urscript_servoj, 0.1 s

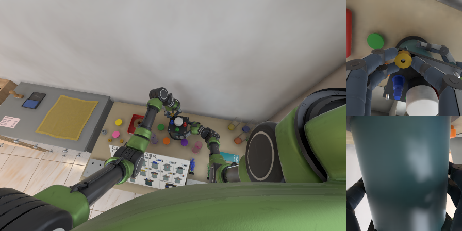R joints 25 -6 58 -74 56 -48, 442 -140 75, 33 92 -21, -94 34 0, 99, tips 0 -56 145, 12 60 146, -12 60 147. L joints -32 21 72 38 -80 108, 505 -117 164, 0 0 -100, -20 -98 0, 16, tips 0 17 145, 12 -18 147, -12 -14 146. Torso joints 759. Base. Head -14 63. Camera 91 -15 985, 44 -11 -89, -25 -97 0
servoj([0.4279, -0.1026, 1.0046, -1.2903, 0.9834, -0.8404]) # right
rq_move(55) # right
set_thumb([0.000, -0.056, 0.145]) # right
set_index([0.012, 0.060, 0.146]) # right
set_middle([-0.012, 0.060, 0.147]) # right
servoj([-0.5514, 0.3697, 1.2588, 0.6553, -1.3908, 1.8811]) # left
rq_move(223) # left
set_thumb([0.000, 0.017, 0.145]) # left
set_index([0.012, -0.018, 0.147]) # left
set_middle([-0.012, -0.014, 0.146]) # left
set_torso([0.759])
set_base([0.000, 0.000, 0.0000])
set_head([-0.2505, 1.0972])

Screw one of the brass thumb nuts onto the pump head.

servoj([0.4315, -0.0930, 0.9687, -1.2816, 0.9857, -0.8772]) # right
rq_move(85) # right
set_thumb([0.000, -0.014, 0.141]) # right
set_index([0.012, 0.022, 0.145]) # right
set_middle([-0.012, 0.021, 0.145]) # right
servoj([-0.5459, 0.4043, 1.2084, 0.6803, -1.4681, 1.7577]) # left
rq_move(253) # left
set_thumb([0.000, 0.008, 0.141]) # left
set_index([0.012, -0.007, 0.143]) # left
set_middle([-0.012, -0.008, 0.144]) # left
set_torso([0.758])
set_base([0.000, 0.000, -0.0001])
set_head([-0.2493, 1.0971])
